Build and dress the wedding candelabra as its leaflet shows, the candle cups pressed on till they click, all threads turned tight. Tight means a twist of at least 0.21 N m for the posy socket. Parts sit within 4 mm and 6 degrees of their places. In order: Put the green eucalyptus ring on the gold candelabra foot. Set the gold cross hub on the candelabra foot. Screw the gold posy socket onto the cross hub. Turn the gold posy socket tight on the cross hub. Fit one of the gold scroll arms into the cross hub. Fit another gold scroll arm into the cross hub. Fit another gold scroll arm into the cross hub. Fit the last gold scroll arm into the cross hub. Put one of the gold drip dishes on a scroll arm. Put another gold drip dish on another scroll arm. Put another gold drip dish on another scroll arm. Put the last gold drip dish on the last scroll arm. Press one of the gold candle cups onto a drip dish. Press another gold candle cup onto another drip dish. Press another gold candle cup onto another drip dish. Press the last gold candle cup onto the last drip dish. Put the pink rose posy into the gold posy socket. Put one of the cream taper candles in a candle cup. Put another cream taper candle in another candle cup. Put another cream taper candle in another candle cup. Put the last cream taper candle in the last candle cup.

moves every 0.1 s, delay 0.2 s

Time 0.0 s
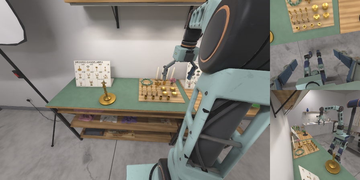C540 R565574366500600499600500504138e538504283

hold
B504500499
B515500496
B529500491
B542500487
B551499484
B558499483
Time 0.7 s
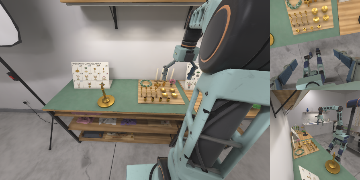C540 R565574367500600500600500504138e538504281

B560499482
B558499483
B552499484
B542500487
B528500491
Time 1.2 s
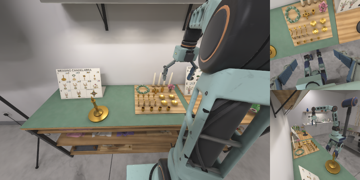C540 R565574366500600499600500504138e538504283

B513500496
hold
hold
hold
hold
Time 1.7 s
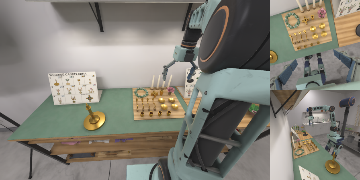C540 R565574367500600499600500504138e538504284

hold
hold
R497506505500503501460
R493515511500506501460
R488525519500509502460
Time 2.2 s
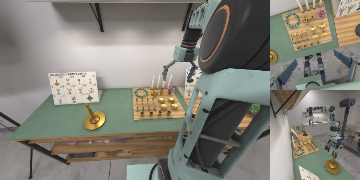C540 R564576368499600500600501501136e538505284

R485532525500512503460
R483536529501514504460
R482538530501514504460
R481539530501515504462
R481539531502515504500
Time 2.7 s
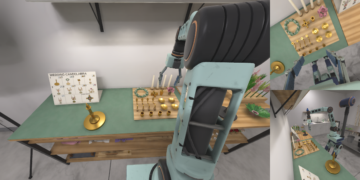C540 R556594382493600500597506477070e537509297

R482539531503515504500
R482539530503515503500
R482538530503515503500
R482538531503515504500
R482538531503515504500
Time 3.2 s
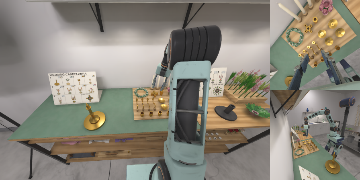C540 R546616399488599506586513451054e534518312

R482539531503515503500
R481538531504515503500
R482537530504515503500
R483534528504514502500
R485531525503512502500
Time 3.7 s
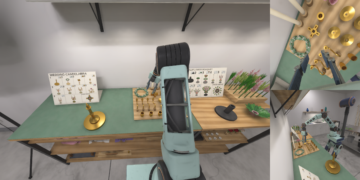C540 R537635414485598513570520431054e530530326

R490522518503509501500
R493514512502506501500
R496506507502503501500
R498504504
hold
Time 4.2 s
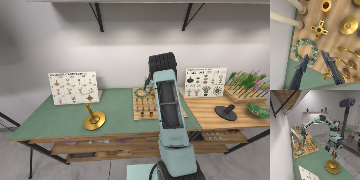C540 R531646423486597519558524422054e527538333

hold
hold
hold
R500508501
R500516502
R500521502
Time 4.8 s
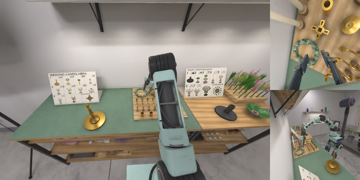C540 R531648423485597519558524422054e528538333

R500521501
R500519500
R500515500
R500508500
hold
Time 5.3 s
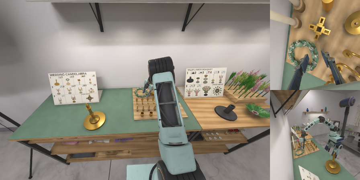C540 R531658424485597519558524422054e528543337

hold
hold
R500500500500500500476
hold
hold
hold
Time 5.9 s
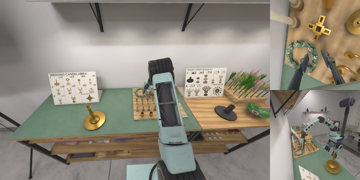C540 R531659424485597519558524422045e528544337

hold
hold
R500495500
R500487500
R495479498
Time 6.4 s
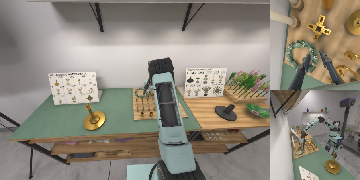C540 R531658423486597519558524422040e528543337

R486475494
R474474490500501500500
R464473486500502500500
R458474483e473480478
R456475481499502500500e474482477
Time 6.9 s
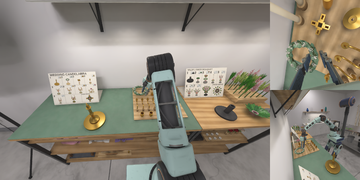C540 R521645420486597520557525422040e522534329

R457477480499502500500
R457477479500502500500
R457477478500502500500
R458478478
R458477477499502500500
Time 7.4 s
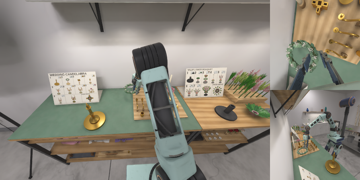C540 R500633410487597521554525420040e510524316

R458476476
R459476474500502500500
R460477474500502500500
R460477473
R461477472499502500500
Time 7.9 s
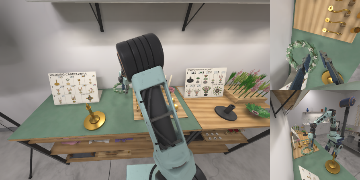C540 R477621397488597521551525418040e504518301

R461479471
R461480468500501501500
R463481466500501501500
R466483463500502500500
R467485461
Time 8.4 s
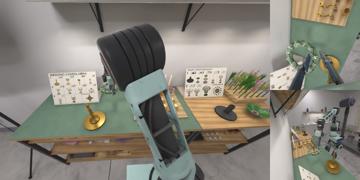C540 R456609381488597522549525416040e501513289

R468488460
R470490458499501500500
R472492456
R475494457
R479496460
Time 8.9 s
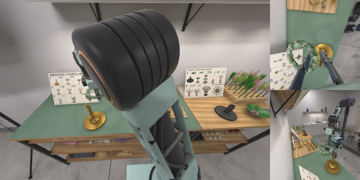C540 R439602359489597522546525415040e501510277

R484498468
R489499477
R494500486
R497500492
R498500496
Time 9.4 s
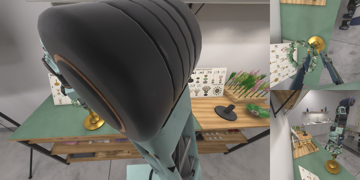C540 R430600341489597522546525415040e503509272

hold
hold
hold
R501508501
R502519501e494502498
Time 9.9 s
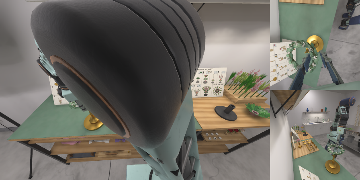C540 R429600340489597522546524415040e503509271

R502532501
R501540501
R501547502
R500550501
R500551500
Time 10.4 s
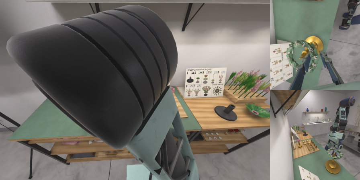C540 R430619340489597521547524415040e496512273

R500551500
R500546499
R500539500
R500528500
R500518500
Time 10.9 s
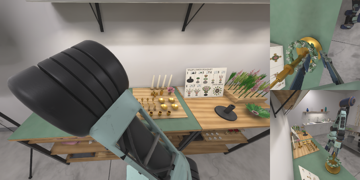C540 R430646340489597522547524415040e484519278

R500509499
R501505499
hold
hold
R500500500
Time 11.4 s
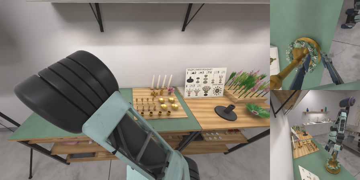C540 R430650340489597522546524415040e482522279

hold
R500501500
R500505500
R500510500
R500512501
R500512500
R500511500500500501500
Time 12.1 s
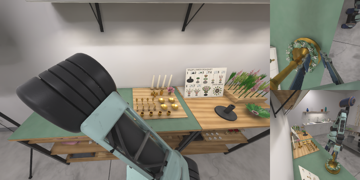C540 R430654340489597522546524415040e480523280

R500508500
hold
R500501500
hold
hold
R500501500500500500511
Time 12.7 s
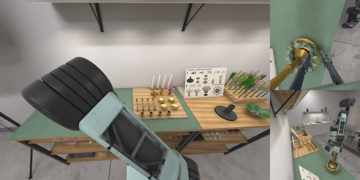C540 R430657340488597522546525415040e479525281

hold
hold
hold
R500495499
R501487497
R508479499500501500500
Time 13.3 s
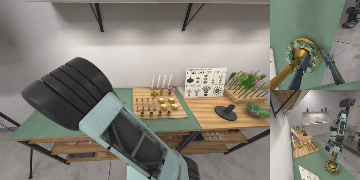C540 R430656340488597522546525415052e479524281

R519475506499502499500
R530477515498503499500
R538484524498504499500
R543489528498505499500
R544492530497505498500
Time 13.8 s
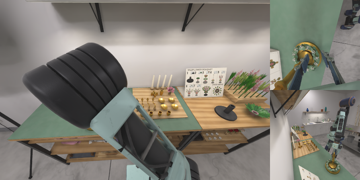C540 R439646344490597521543523413052e489517281

R543493530497505498500
R543494531497505498500
R543494530498505499500
R544494531498505499500
R543494530498504499500
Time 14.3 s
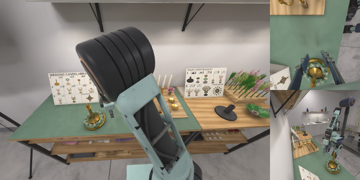C540 R466641362494598516535517408052e499515291

R544495530498505499500
R543495530497505499500
R543494530497505499500
R544494531498505499500
R544495530498505499500
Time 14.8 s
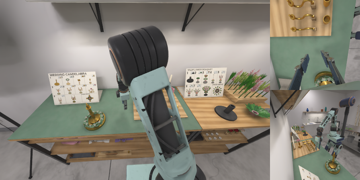C540 R490638379496599511526512404052e506517301

R544494530498505499500
R543494530498505499500
R542495530498505499500
R543495530497505499500
R544496531497504499500
